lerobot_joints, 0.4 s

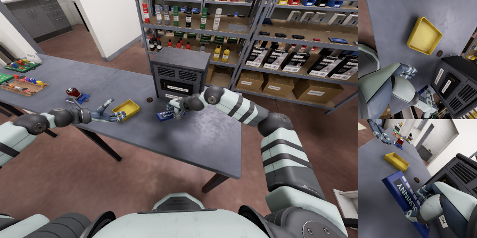R joints 81 28 105 96 54 20 -66, 549 21 85, 3 25 -97, 81 56 17, 38, tips 14 14 104, 17 65 105, 3 65 105, -10 62 102. L joints 115 81 60 105 26 -29 75, 533 275 158, 57 -81 13, -7 11 99, 81, tips 12 10 103, 18 -89 104, 3 -90 105, -11 -90 102. Torso joints 696. Base. Camera 130 -1 572, 61 -2 -79, -4 -100 0
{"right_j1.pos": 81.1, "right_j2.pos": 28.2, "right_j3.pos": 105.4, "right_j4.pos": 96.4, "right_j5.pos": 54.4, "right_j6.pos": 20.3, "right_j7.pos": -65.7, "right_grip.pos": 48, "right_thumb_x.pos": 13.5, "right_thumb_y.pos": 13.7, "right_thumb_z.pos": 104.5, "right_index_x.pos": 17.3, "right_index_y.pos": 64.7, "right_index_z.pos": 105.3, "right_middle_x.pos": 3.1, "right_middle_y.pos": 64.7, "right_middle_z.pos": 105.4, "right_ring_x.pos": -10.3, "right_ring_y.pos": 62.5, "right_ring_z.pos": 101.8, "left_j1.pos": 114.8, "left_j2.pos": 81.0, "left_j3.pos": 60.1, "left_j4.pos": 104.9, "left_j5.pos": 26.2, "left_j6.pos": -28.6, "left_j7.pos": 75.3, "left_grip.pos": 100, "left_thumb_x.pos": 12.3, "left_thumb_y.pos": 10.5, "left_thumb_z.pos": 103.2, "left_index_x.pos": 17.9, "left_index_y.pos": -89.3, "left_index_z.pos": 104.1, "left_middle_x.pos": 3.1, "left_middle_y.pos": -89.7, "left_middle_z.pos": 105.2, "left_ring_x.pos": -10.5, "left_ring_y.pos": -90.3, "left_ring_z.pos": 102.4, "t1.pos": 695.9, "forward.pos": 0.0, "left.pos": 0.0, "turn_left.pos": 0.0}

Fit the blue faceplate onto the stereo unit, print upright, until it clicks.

{"right_j1.pos": 78.1, "right_j2.pos": 26.8, "right_j3.pos": 111.5, "right_j4.pos": 97.1, "right_j5.pos": 55.7, "right_j6.pos": 30.3, "right_j7.pos": -42.1, "right_grip.pos": 29, "right_thumb_x.pos": 16.5, "right_thumb_y.pos": 52.1, "right_thumb_z.pos": 89.5, "right_index_x.pos": 16.9, "right_index_y.pos": 41.5, "right_index_z.pos": 98.4, "right_middle_x.pos": 3.6, "right_middle_y.pos": 50.8, "right_middle_z.pos": 101.4, "right_ring_x.pos": -9.8, "right_ring_y.pos": 58.5, "right_ring_z.pos": 101.0, "left_j1.pos": 114.7, "left_j2.pos": 81.0, "left_j3.pos": 60.0, "left_j4.pos": 104.9, "left_j5.pos": 26.1, "left_j6.pos": -28.5, "left_j7.pos": 75.3, "left_grip.pos": 100, "left_thumb_x.pos": 12.4, "left_thumb_y.pos": 9.7, "left_thumb_z.pos": 103.2, "left_index_x.pos": 17.9, "left_index_y.pos": -89.4, "left_index_z.pos": 104.6, "left_middle_x.pos": 3.2, "left_middle_y.pos": -89.1, "left_middle_z.pos": 105.1, "left_ring_x.pos": -10.5, "left_ring_y.pos": -90.3, "left_ring_z.pos": 102.5, "t1.pos": 697.0, "forward.pos": 0.1, "left.pos": 0.0, "turn_left.pos": 0.0}
